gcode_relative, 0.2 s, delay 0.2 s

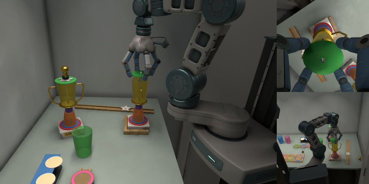R 311 -270 273, 0 -1 -100, 100 2 0, 76, tips 0 -47 157, 47 0 157, 0 48 157, -47 0 157. Base. Camera 578 499 553, -29 -86 -41, -95 30 5

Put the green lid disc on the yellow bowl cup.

G91 G1 X-0.2 Y0.6 Z-4.6 A0.0 B0.0 C0.0 S61.3
